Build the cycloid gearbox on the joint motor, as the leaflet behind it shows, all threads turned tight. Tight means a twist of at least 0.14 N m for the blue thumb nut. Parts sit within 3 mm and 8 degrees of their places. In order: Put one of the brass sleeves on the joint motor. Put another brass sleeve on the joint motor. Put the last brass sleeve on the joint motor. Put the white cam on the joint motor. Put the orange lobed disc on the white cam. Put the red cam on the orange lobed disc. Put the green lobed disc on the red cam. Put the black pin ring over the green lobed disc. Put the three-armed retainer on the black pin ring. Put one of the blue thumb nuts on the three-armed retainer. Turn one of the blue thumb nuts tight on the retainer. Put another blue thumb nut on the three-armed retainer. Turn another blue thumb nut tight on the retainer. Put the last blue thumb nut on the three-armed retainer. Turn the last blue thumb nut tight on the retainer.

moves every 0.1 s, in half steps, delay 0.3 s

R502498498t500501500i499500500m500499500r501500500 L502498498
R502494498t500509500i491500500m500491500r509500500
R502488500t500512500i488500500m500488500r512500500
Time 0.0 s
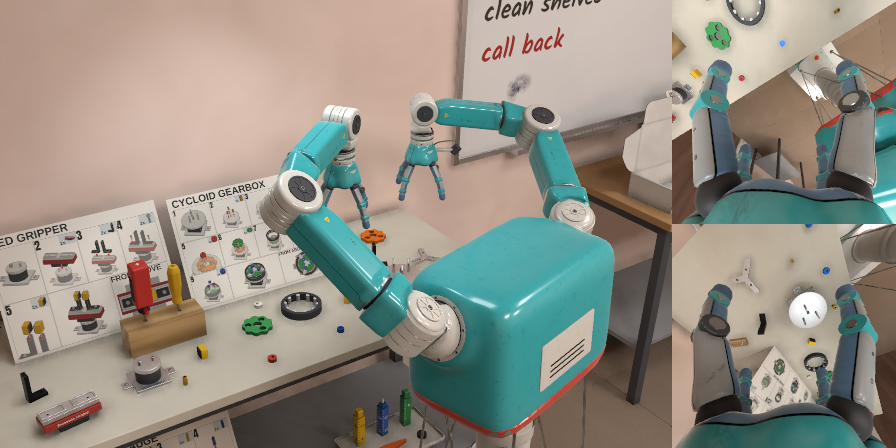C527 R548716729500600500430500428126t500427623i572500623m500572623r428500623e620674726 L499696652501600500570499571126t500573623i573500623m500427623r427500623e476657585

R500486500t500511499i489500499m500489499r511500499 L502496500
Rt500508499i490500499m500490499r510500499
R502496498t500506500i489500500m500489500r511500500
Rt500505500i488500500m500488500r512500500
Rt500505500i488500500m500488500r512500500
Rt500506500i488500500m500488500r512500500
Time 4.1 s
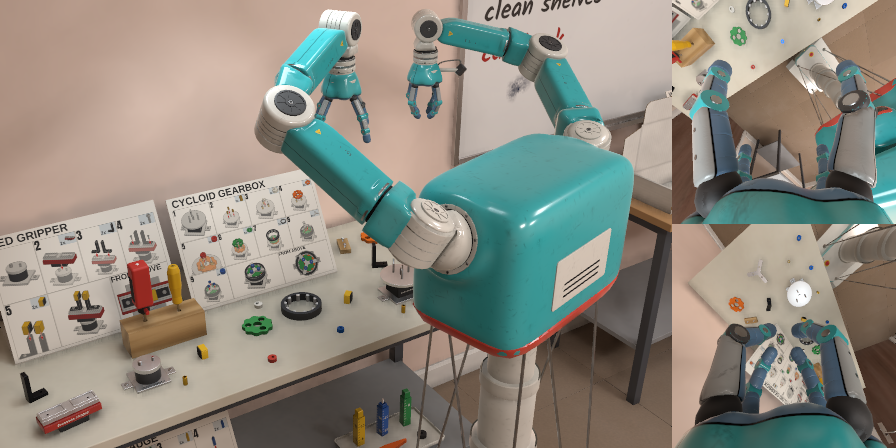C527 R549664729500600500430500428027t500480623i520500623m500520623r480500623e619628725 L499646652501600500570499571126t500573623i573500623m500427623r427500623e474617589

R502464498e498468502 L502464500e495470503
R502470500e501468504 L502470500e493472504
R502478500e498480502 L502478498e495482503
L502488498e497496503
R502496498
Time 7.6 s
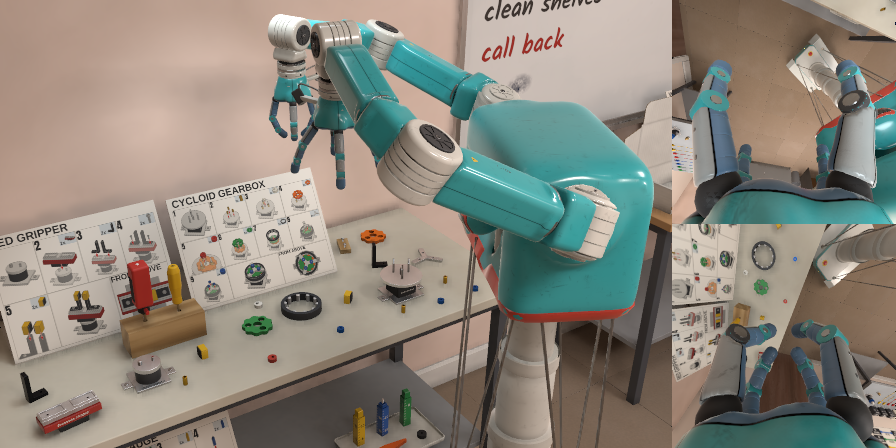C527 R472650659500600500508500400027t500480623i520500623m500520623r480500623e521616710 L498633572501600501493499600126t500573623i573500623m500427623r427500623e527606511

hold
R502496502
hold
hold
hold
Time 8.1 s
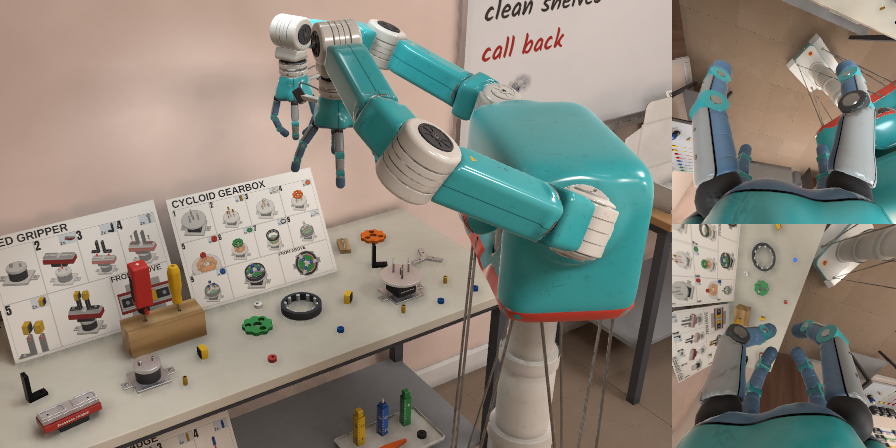C527 R473650660500600500508500400027t500480623i520500623m500520623r480500623e522616711 L498632573501600501494499600126t500573623i573500623m500427623r427500623e527606511

B501500502
B505500514
B510500536
L497498495 B515501551
R496498491 B516502543
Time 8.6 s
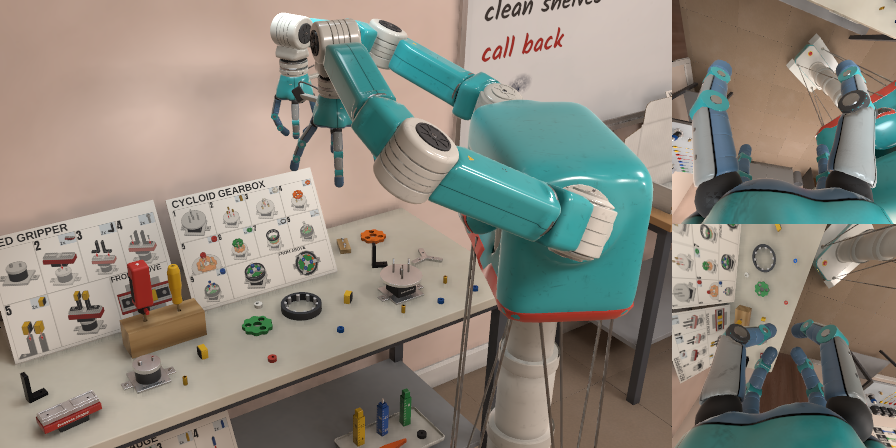C527 R473650661500600500507500400027t500480623i520500623m500520623r480500623e522616711 L498632573501600501494499600126t500573623i573500623m500427623r427500623e525606512

B513503531
B508505513
R510494508 L510494508 B504506500
B506506499
B513506503
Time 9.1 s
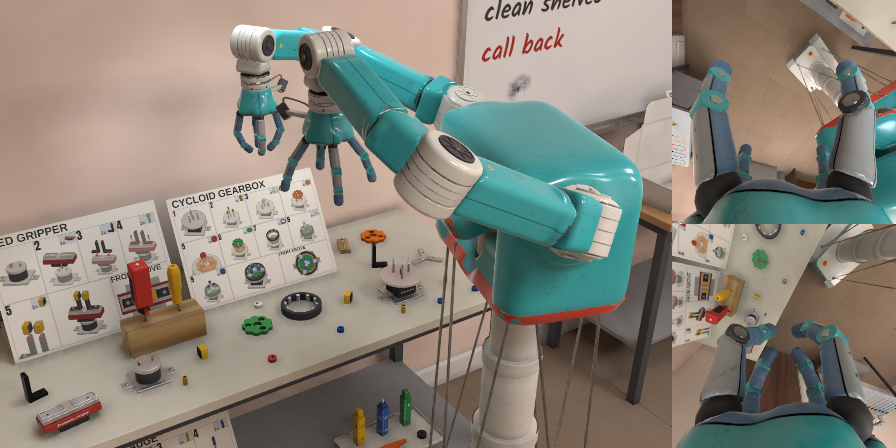C527 R455651639501600500524500403027t500480623i520500623m500520623r480500623e496616697 L494633556501600501477499597126t500573623i573500623m500427623r427500623e533606501

B521507506
B529506504
B536506503
B543506502
B549506504
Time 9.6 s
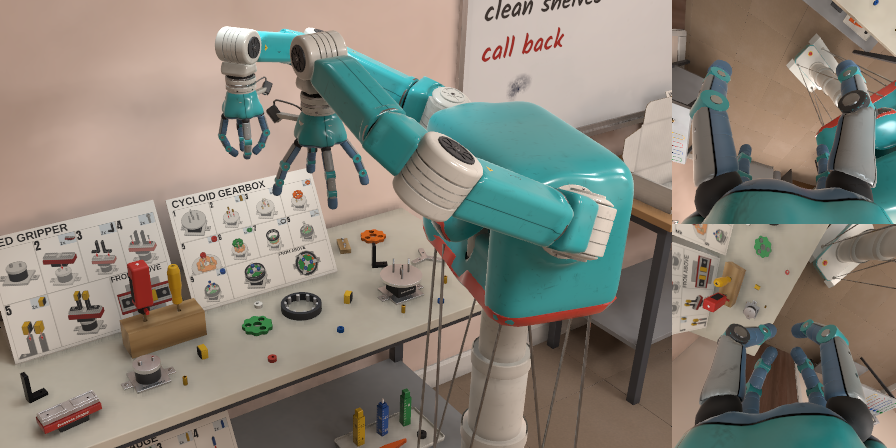C527 R447650630500600500529500404027t500480623i520500623m500520623r480500623e485616692 L490632550500600501472499596126t500573623i573500623m500427623r427500623e531606497

B554506506
B559506509
B564506512
B567506513
B569507514
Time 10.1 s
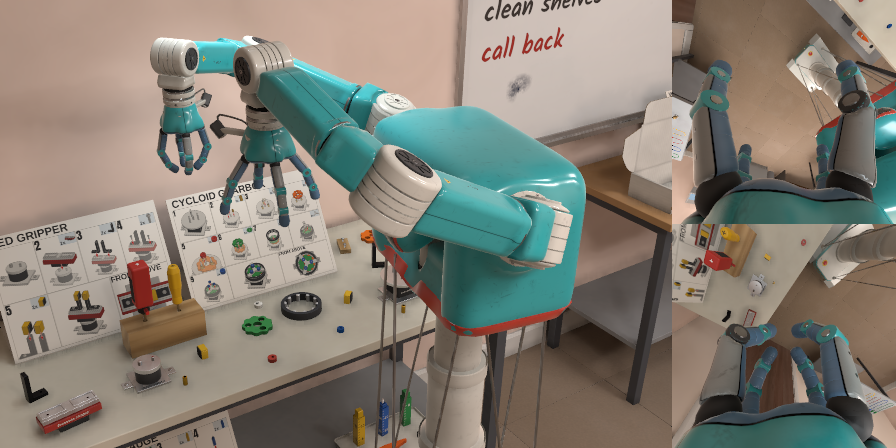C527 R419650610500600500537500407027t500480623i520500623m500520623r480500623e453616675 L469632534500600501464499593126t500573623i573500623m500427623r427500623e516606486

B570507514
B571507514
B570507513
B569507511
B565508510
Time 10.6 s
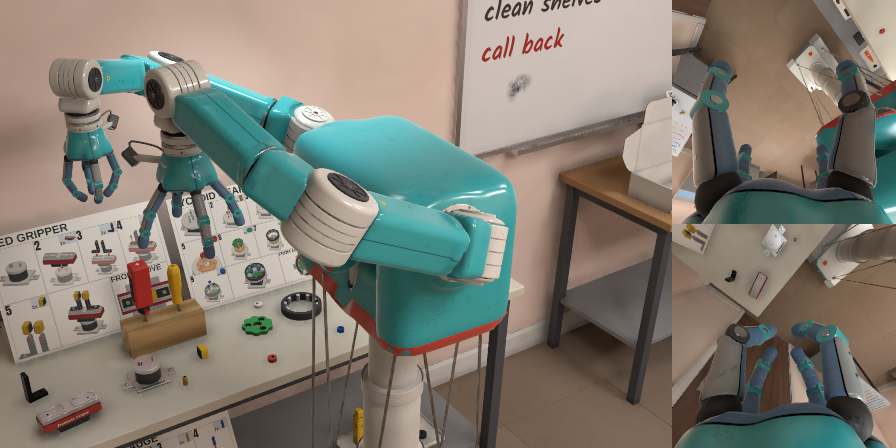C527 R386650582500600500548500412027t500480623i520500623m500520623r480500623e410616647 L445632512500600501453499588126t500573623i573500623m500427623r427500623e496606468

B562508508
B558508506
B553508503
B547509501
B541509497
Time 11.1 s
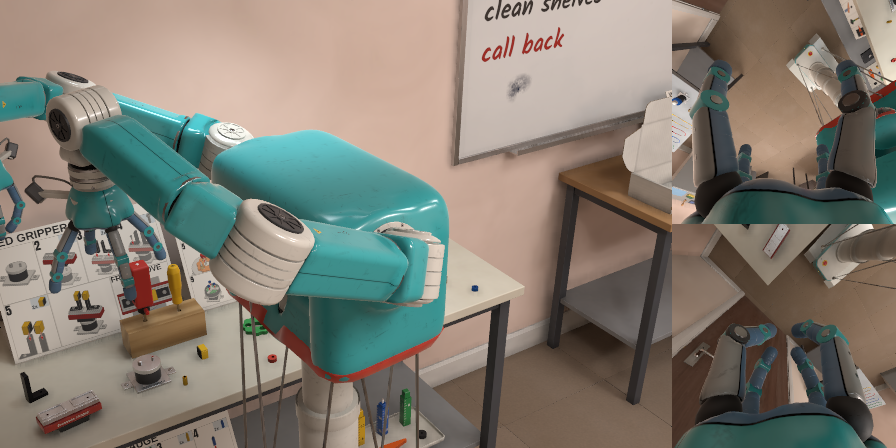C527 R352650544500600500559500419027t500480623i520500623m500520623r480500623e370616615 L420632482500600501442499581126t500573623i573500623m500427623r427500623e478606447

B534509494
B527510490
B520510486
B511510482
B503510483
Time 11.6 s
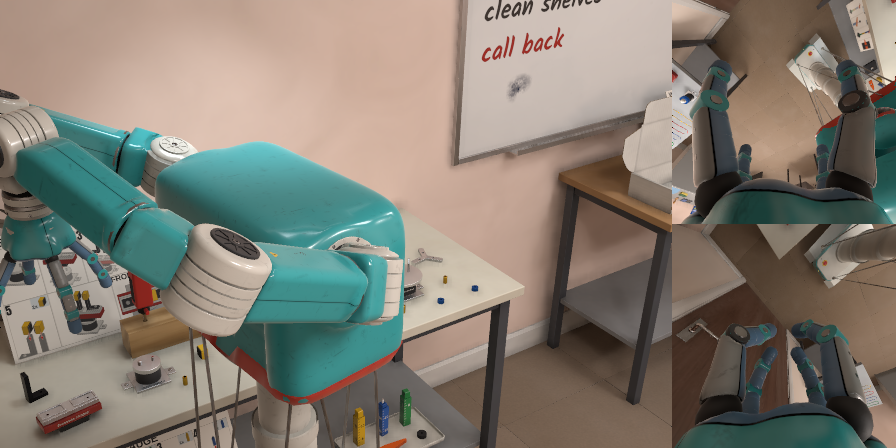C527 R336650522500600500565500424027t500480623i520500623m500520623r480500623e346616592 L408632465500600501436499577126t500573623i573500623m500427623r427500623e468606433

B494509491
L505496505 B485508499
B476507506
B467505511
B459504513
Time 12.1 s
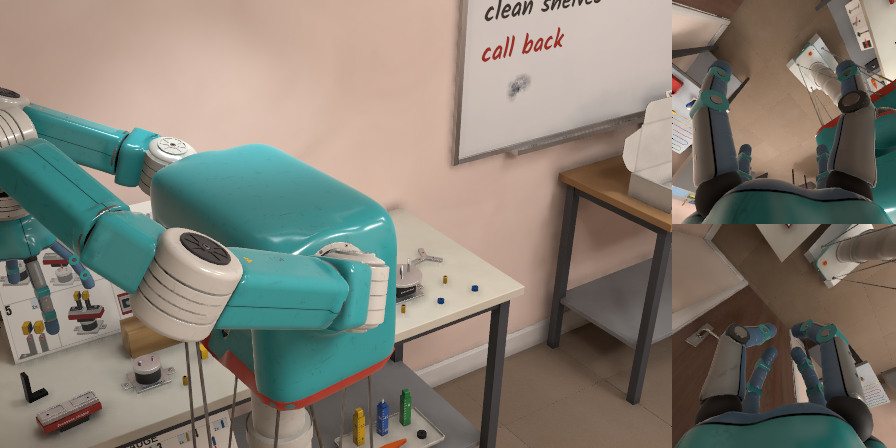C527 R333650526500600500561500421027t500480623i520500623m500520623r480500623e346616594 L402632466500600501440499580126t500573623i573500623m500427623r427500623e460606430

B453503510
B446503507
B441502504
B435501502
B432501499
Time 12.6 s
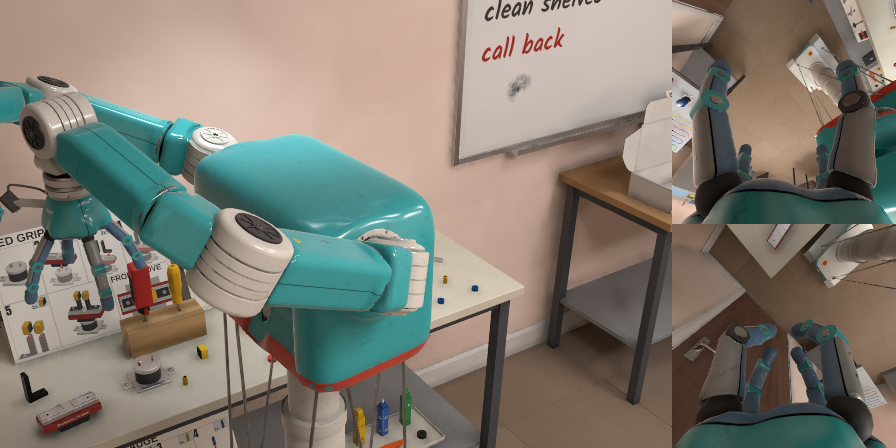C527 R351650542500600500559500419027t500480623i520500623m500520623r480500623e363616609 L418632480500600501442499581126t500573623i573500623m500427623r427500623e473606442

B430500497
B430499496
B430499493
B431499490
B434499489
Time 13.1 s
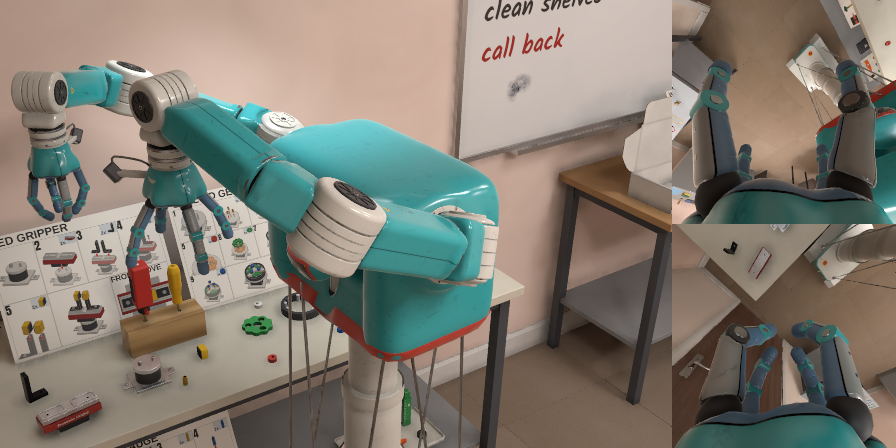C527 R380650566500600500557500418027t500480623i520500623m500520623r480500623e393616631 L446632502500600501444499583126t500573623i573500623m500427623r427500623e498606462

B438498488
B443498488
B450498486
B457498486
B464498487
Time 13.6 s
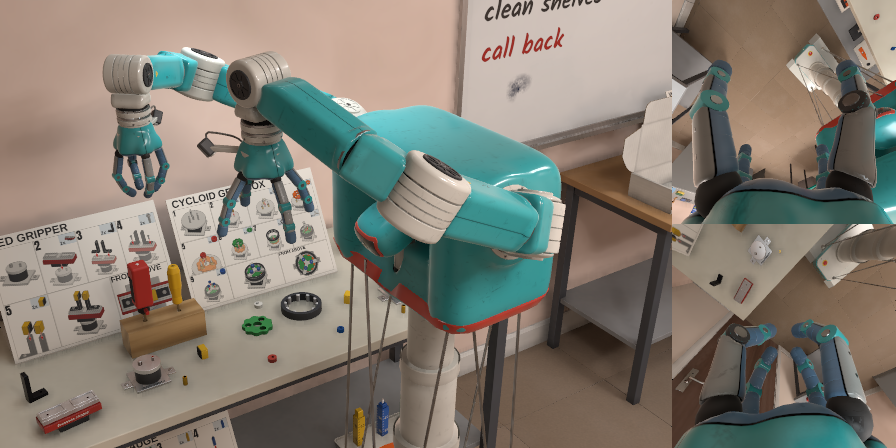C527 R410650589500600500555500416027t500480623i520500623m500520623r480500623e425616654 L474632524500600501446499584126t500573623i573500623m500427623r427500623e526606482

B472498488
B481498490
B490497491
hold
hold
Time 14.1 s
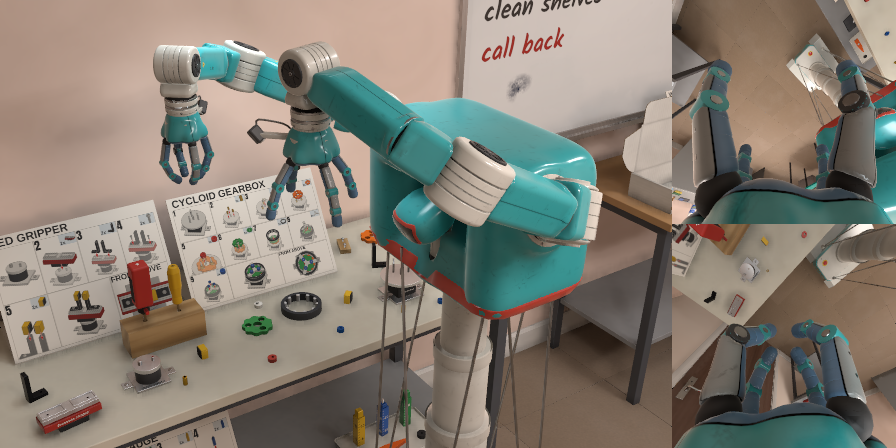C527 R427650602500600500553500415027t500480623i520500623m500520623r480500623e445616668 L489632535500600501448499586126t500573623i573500623m500427623r427500623e542606494

hold
hold
hold
hold
hold
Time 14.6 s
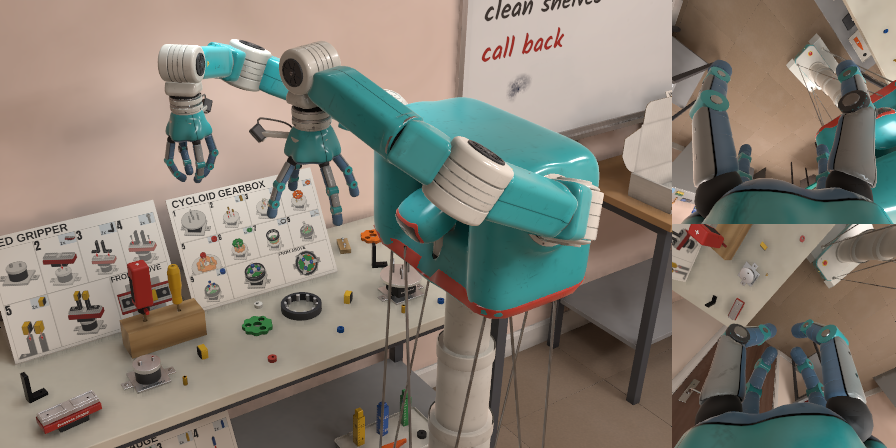C527 R428650604500600500551500414027t500480623i520500623m500520623r480500623e448616671 L489632537500600501450499586126t500573623i573500623m500427623r427500623e542606495

hold
hold
B500500500
R500502500
R491518496500494498500
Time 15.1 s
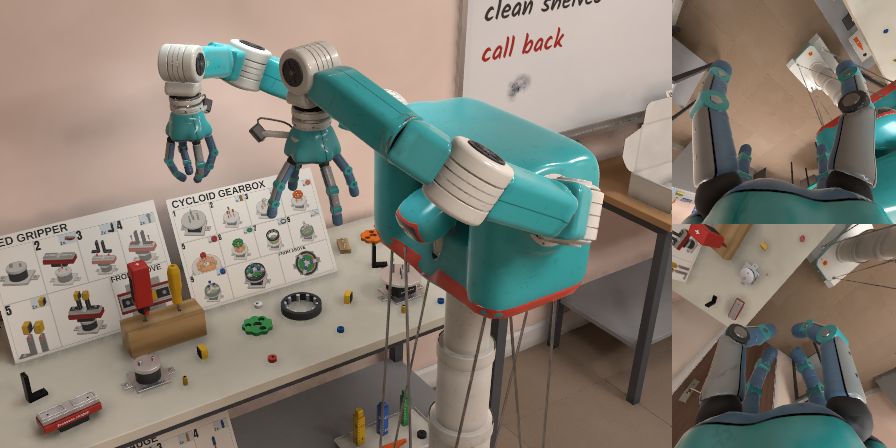C527 R427650604500600500551500414027t500480623i520500623m500520623r480500623e448616671 L489632537500600501450499586126t500573623i573500623m500427623r427500623e542606495

R478546493498488498500
R465578490497480497500
R455612490495472497500
R447642493496464499500e484564493
R447664502496460501500e487570497
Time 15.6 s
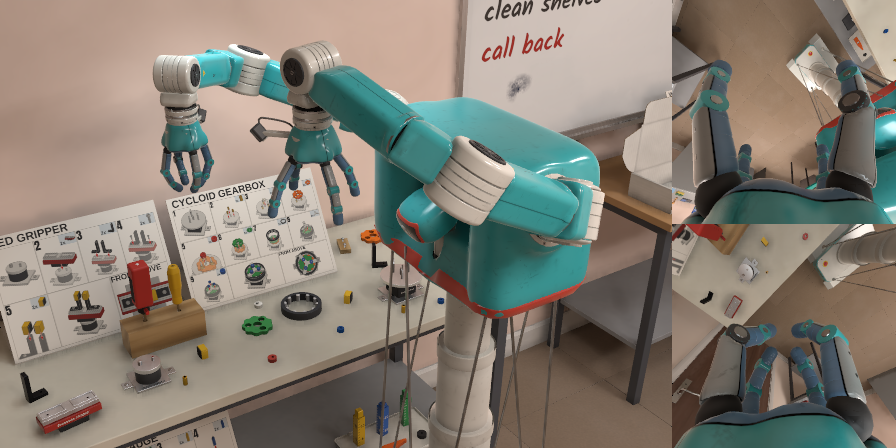C527 R425655603501600499555499417027t500480623i520500623m500520623r480500623e447619670 L489632537500600501450499586126t500573623i573500623m500427623r427500623e542606495

R454678513496454501500
R463688525498450502500
R475688534499450504500
R486678540501450506500
R498656544501454506500
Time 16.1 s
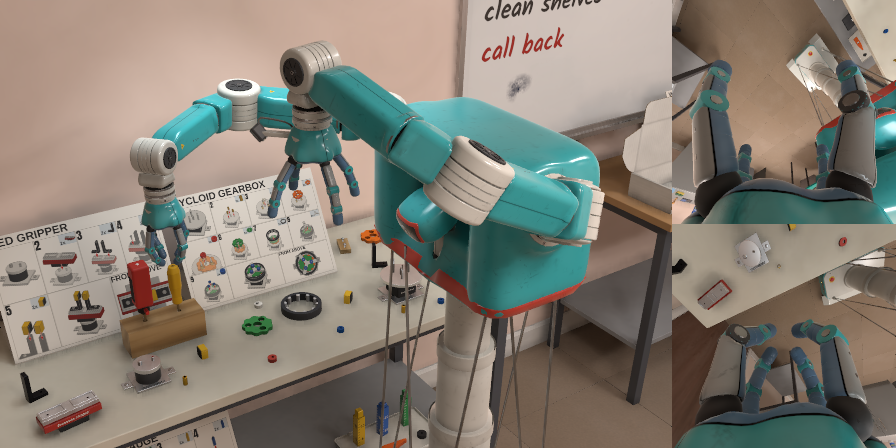C527 R411700603504600497583495444027t500480623i520500623m500520623r480500623e443637668 L489632537500600501450499586126t500573623i573500623m500427623r427500623e542606495

R505626542501460504500
R508592535501470504500
R509558523501480504500
R504522509500492502500
R503502503
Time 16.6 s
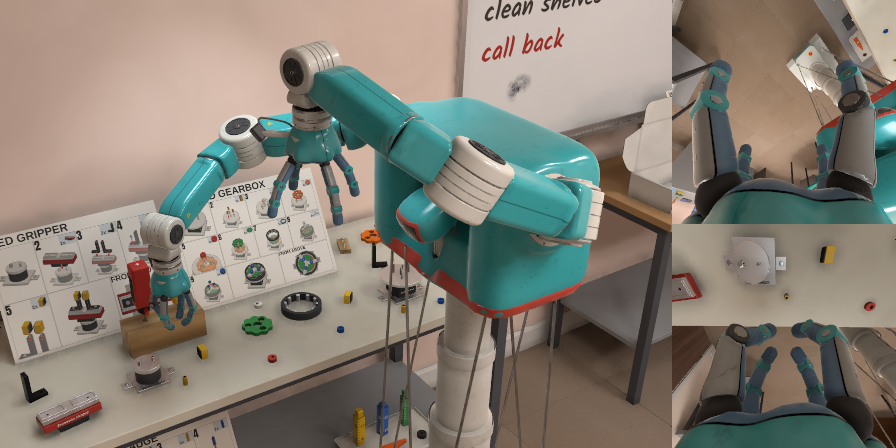C527 R408742614501600500598499482027t500480623i520500623m500520623r480500623e444659670 L489632537500600501450499586126t500573623i573500623m500427623r427500623e542606495

hold
hold
R500510500500514500500
R502522500500528500500
R502528500500534500500
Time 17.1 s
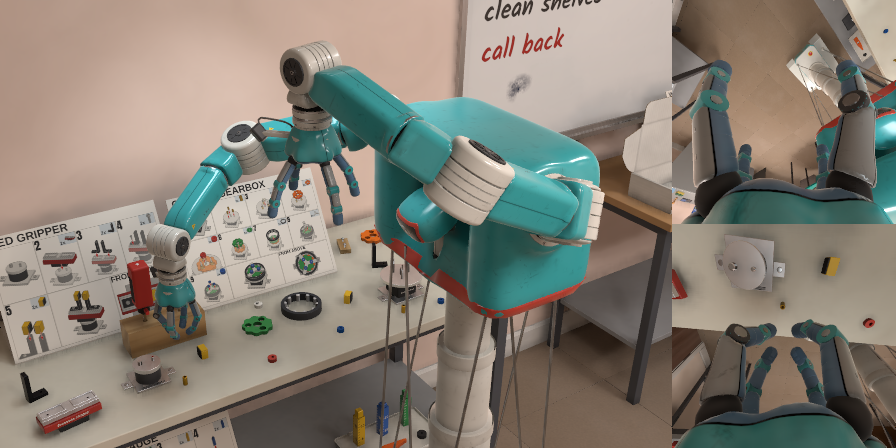C527 R409748616500600500599500488027t500480623i520500623m500520623r480500623e445663671 L489632537500600501450499586126t500573623i573500623m500427623r427500623e542606495

R502526500500538500500
R502526500500538500500e504512489
R502524500500538500500
R502524500500538500500
R502524500500538500500
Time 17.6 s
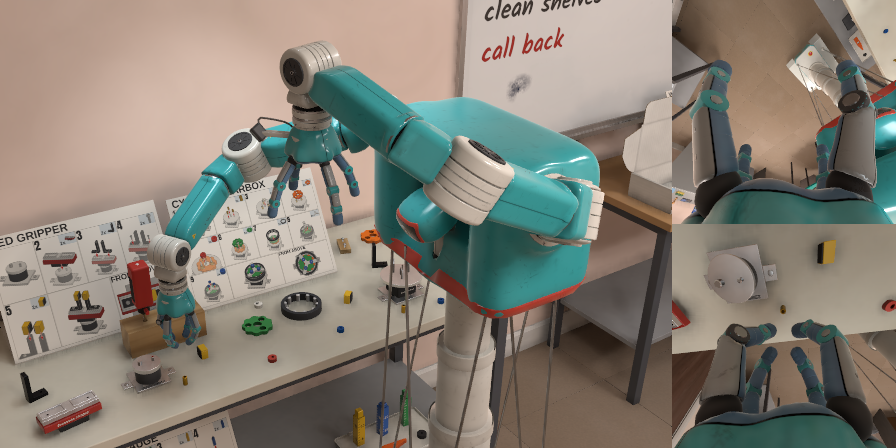C527 R409754616500600500592500461027t500480623i520500623m500520623r480500623e446667669 L489632537500600501450499586126t500573623i573500623m500427623r427500623e542606495

R500526500500538502500
R500526500500536502500
R502524502500532500500
R502520500500526500500
R502512500500514500500
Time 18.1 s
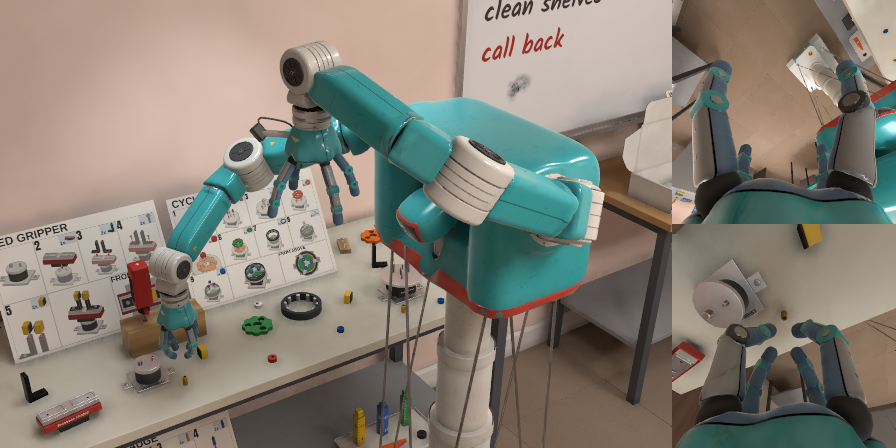C527 R409761615500600500575500434027t500480623i520500623m500520623r480500623e447671665 L489632537500600501450499586126t500573623i573500623m500427623r427500623e542606495

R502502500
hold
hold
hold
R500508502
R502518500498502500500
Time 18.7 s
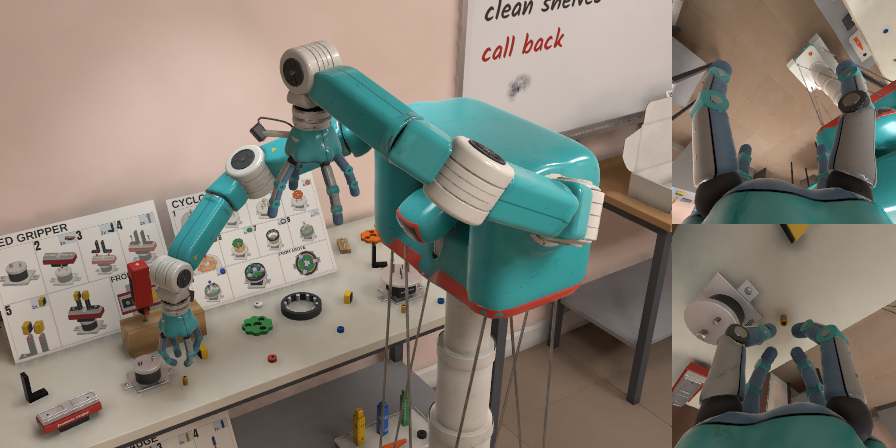C527 R409766615500600500562500421027t500480623i520500623m500520623r480500623e448675663 L489632537500600501450499586126t500573623i573500623m500427623r427500623e542606495

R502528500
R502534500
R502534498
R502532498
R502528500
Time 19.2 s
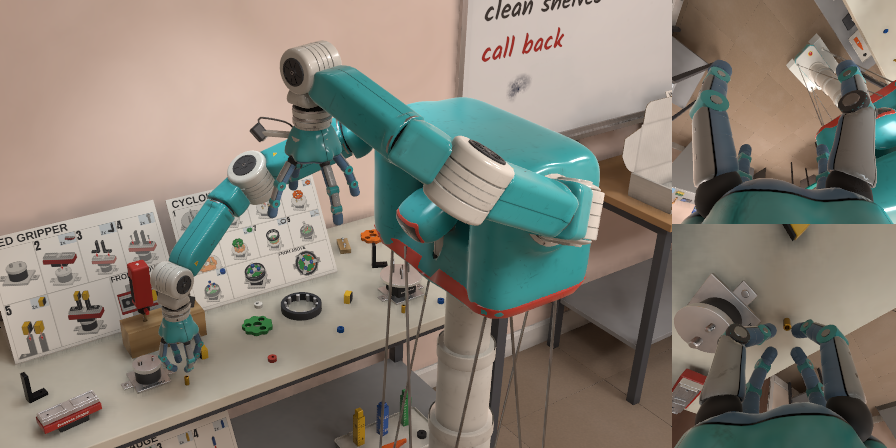C527 R409771615500600499561499421027t500480623i520500623m500520623r480500623e450677661 L489632537500600501450499586126t500573623i573500623m500427623r427500623e542606495

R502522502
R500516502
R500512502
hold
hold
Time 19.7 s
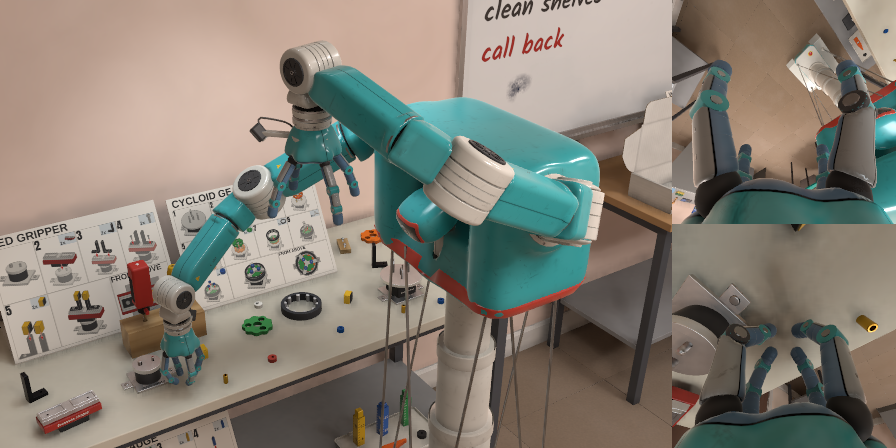C527 R409779615500600499561499421027t500480623i520500623m500520623r480500623e453684655 L489632537500600501450499586126t500573623i573500623m500427623r427500623e542606495

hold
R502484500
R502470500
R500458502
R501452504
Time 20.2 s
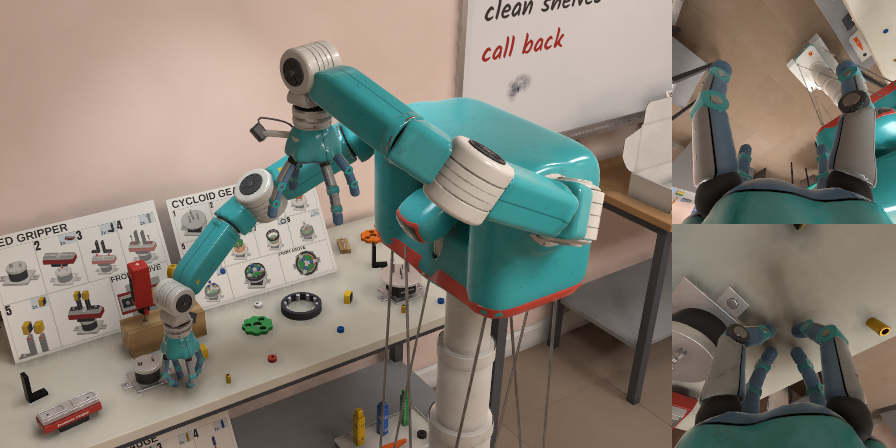C527 R409780615500600500561499421027t500480623i520500623m500520623r480500623e454685654 L489632537500600501450499586126t500573623i573500623m500427623r427500623e542606495

R502452502
R502458502
R502468500
R500476500
R502486502
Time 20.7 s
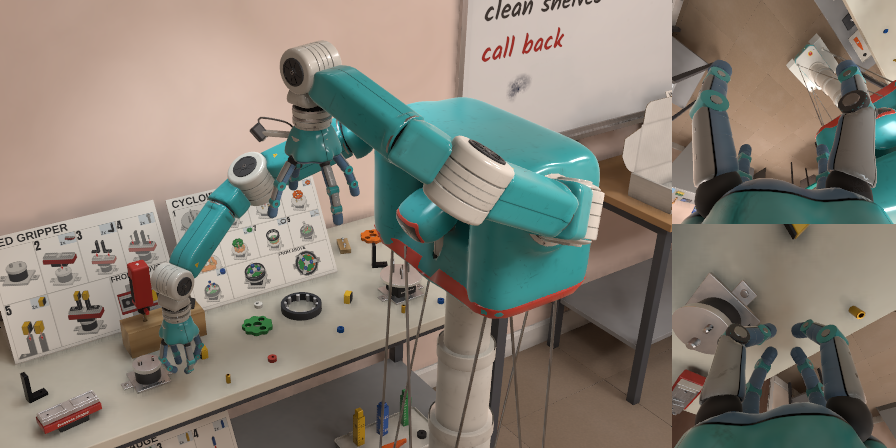C527 R409770615500600500561500421027t500480623i520500623m500520623r480500623e450678661 L489632537500600501450499586126t500573623i573500623m500427623r427500623e542606495

hold
hold
hold
R502498500
hold
hold
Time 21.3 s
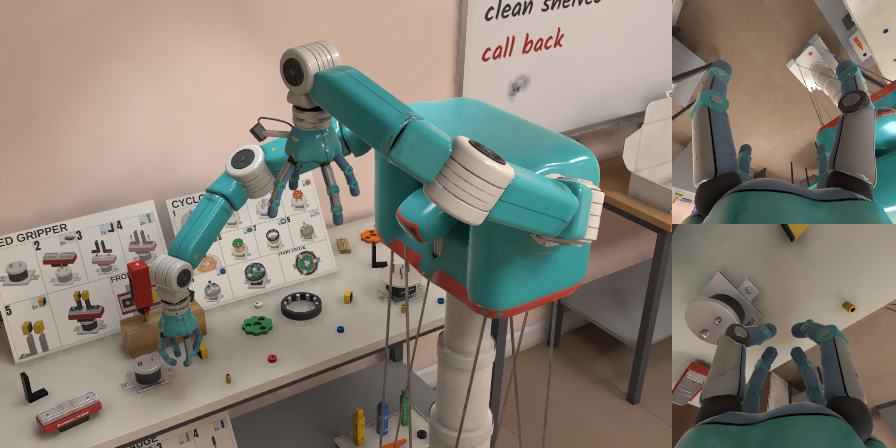C527 R409766615500600499561499421027t500480623i520500623m500520623r480500623e448675663 L489632537500600501450499586126t500573623i573500623m500427623r427500623e542606495

hold
R517490502
R536482504
R557474506500500502500
R573470506
R580472509
R576480508
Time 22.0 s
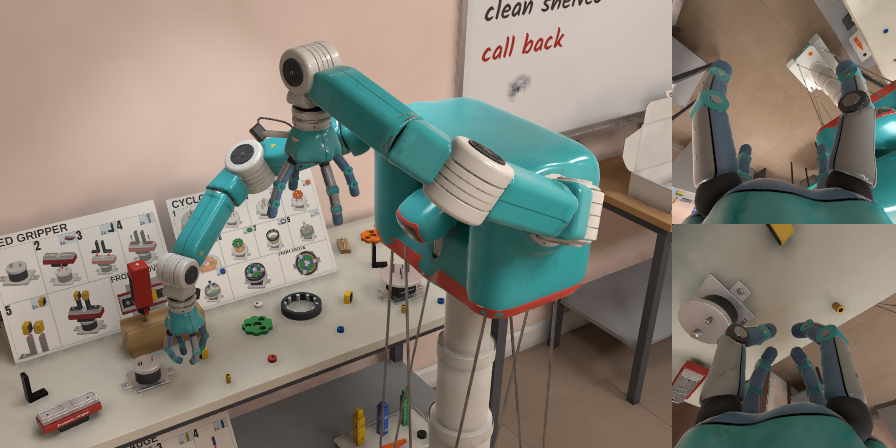C527 R414764615500600499561499421027t500480623i520500623m500520623r480500623e448673667 L489632537500600501450499586126t500573623i573500623m500427623r427500623e542606495

R559504505
R538526504
R521532501
R508524500
R504512499
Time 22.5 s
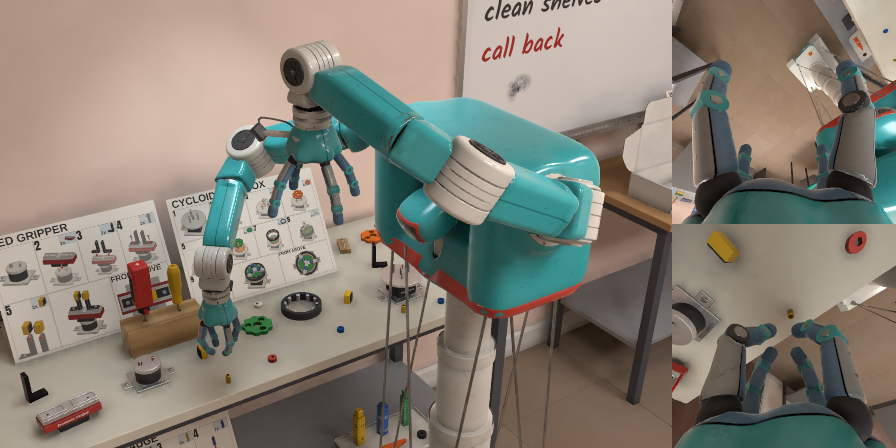C527 R432761617499600499561500421027t500480623i520500623m500520623r480500623e447668677 L489632537500600501450499586126t500573623i573500623m500427623r427500623e542606495

R502502502
hold
hold
hold
R500508500
R500518500
